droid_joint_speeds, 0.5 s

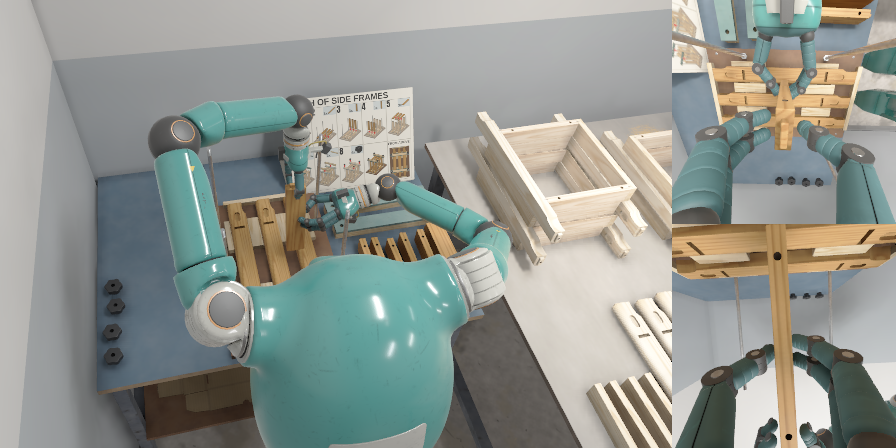R joints 45 45 -44 94 123 -48 -163, 449 -11 207, 0 95 -30, -100 0 0, 13, tips 0 -16 145, 12 14 146, -12 14 146. L joints 123 38 -101 89 120 -73 66, 449 11 325, 0 0 -100, -100 2 0, 28, tips 0 23 145, 12 -22 147, -12 -22 146. Torso joints 484. Base. Camera -523 226 1360, 62 -21 -76, -25 -97 7

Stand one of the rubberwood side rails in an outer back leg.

[0.00, 0.00, 0.00, 0.00, 0.00, 0.00, 0.00, 1.00, 0.000, 0.000, 0.000, 0.000, 0.000, 0.000, 0.000, 0.000, 0.000, -0.01, 0.00, 0.00, 0.00, -0.01, 0.01, 0.01, 0.99, 0.000, -0.012, -0.002, 0.000, 0.013, -0.003, 0.000, 0.012, -0.002, 0.000, 0.000, 0.000, 0.000]
